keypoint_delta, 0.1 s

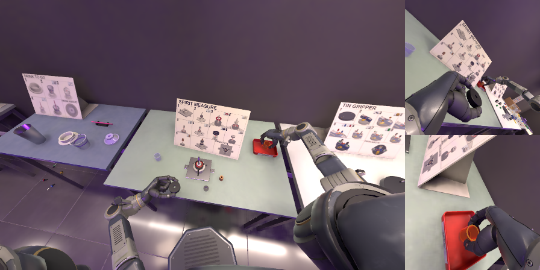R 397 679 498, 0 100 0, -63 0 78, 32, tips 15 21 124, 24 68 125, 7 69 125, -10 43 56, -22 42 51. L -125 595 205, 100 0 -7, -7 0 -100, 28, tips 15 -17 124, 15 -74 125, 7 -45 62, -10 -43 56, -22 -42 50. Base. Head -9 50. Camera 730, 0 76 64, 100 0 0

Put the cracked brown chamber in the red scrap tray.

R499514500490501513509501489t500510498i499495499m500495498r500500500l500500500 L500500500501500516499500486t501482497i502517497m500501501r500500500l500500500 E500500
